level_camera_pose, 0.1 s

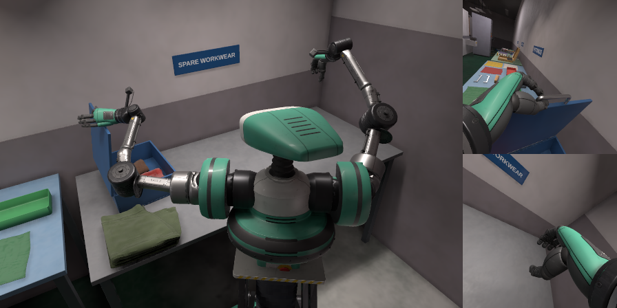R 368 467 1337, -2 97 26, -20 -25 95, 52, tips 15 13 124, 21 80 125, 4 81 125, -13 81 122, -27 83 109. L -609 565 1198, -61 47 64, 79 34 50, 34, tips 21 -38 125, 21 -54 125, 4 -120 123, -14 -118 118, -31 -110 98. Base. Camera 1003, -2 55 84, 100 4 0
R592617584498597526480475595052t500500500i500500500m500500500r500500500l500500500 L348641550439547564579534550034t500500500i500500500m500500500r500500500l500500500 B500500500

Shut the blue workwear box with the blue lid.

Rt500501501r501499500 L350642551438546564579536550031t499497498
